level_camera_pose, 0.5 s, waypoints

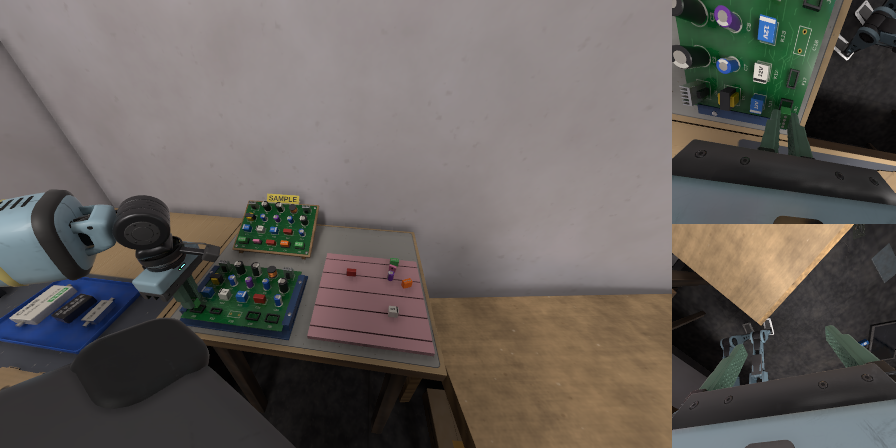R 424 255 -94, 0 100 0, 85 0 -53, 110. L -318 422 300, -1 100 0, -14 0 -99, 12. Base. Head 32 36. Camera 473, 0 59 81, 100 0 0
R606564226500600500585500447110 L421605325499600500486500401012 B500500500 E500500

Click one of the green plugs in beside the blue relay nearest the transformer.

L422608325499600500486500401006 E499500
